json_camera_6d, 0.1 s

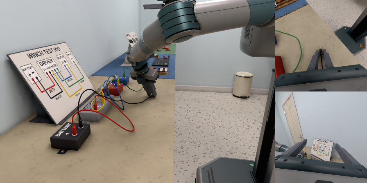R 79 -480 1164, -87 23 -45, -46 -3 89, 128. L 74 12 1107, 31 64 70, 83 18 -53, 21. Camera 1187, 0 -95 -32
{"right": {"position": [0.079, -0.480, 1.164], "rotation": [-0.190, -0.973, -0.133, -0.464, -0.030, 0.885], "gripper": 0.128}, "left": {"position": [0.074, 0.012, 1.107], "rotation": [0.465, -0.744, 0.480, 0.830, 0.179, -0.528], "gripper": 0.021}}

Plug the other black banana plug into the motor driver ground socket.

{"right": {"position": [0.079, -0.480, 1.163], "rotation": [-0.189, -0.973, -0.134, -0.464, -0.032, 0.885], "gripper": 0.128}, "left": {"position": [0.074, 0.013, 1.109], "rotation": [0.470, -0.740, 0.481, 0.830, 0.185, -0.526], "gripper": 0.000}}
